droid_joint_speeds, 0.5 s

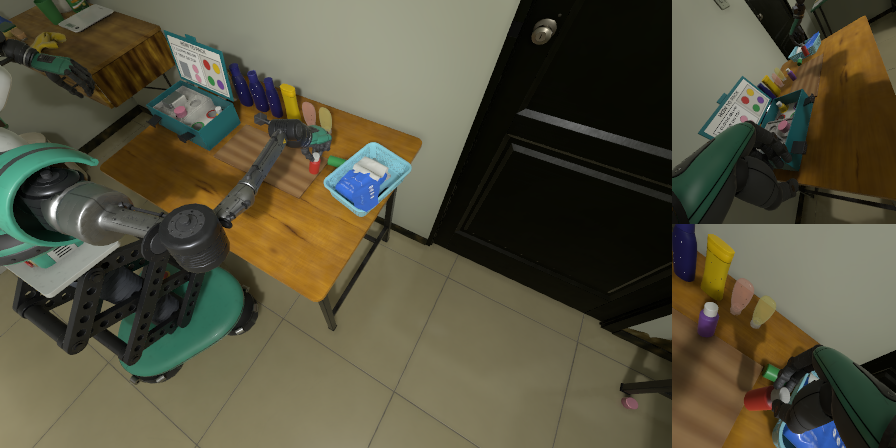R joints 84 85 -79 96 78 -47 20, 559 -460 839, 1 4 -100, 100 -7 1, 13, tips 14 33 123, 24 59 124, 6 63 125, -10 43 56, -22 42 51. L joints 49 111 -45 115 147 -53 -70, 415 349 922, 9 -14 -99, -49 86 -17, 22, tips 15 -29 125, 21 -65 125, 4 -65 126, -13 -66 122, -28 -68 109. Torso joints 172. Base. Camera 31 -874 1528, 42 30 -86, 47 -88 -7

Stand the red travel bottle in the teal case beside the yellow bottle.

[0.00, -0.02, 0.01, 0.05, -0.06, -0.02, 0.04, 1.00, 0.000, 0.000, 0.000, 0.000, 0.000, 0.000, 0.000, 0.000, 0.000, 0.000, 0.000, 0.000, 0.000, 0.000, 0.000, 0.00, 0.00, 0.00, 0.00, 0.00, 0.00, 0.00, 0.77, 0.000, 0.000, 0.000, 0.000, 0.000, 0.000, 0.000, 0.000, 0.000, 0.000, 0.000, 0.000, 0.000, 0.000, 0.000, 0.000, 0.000, 0.000, 0.000]
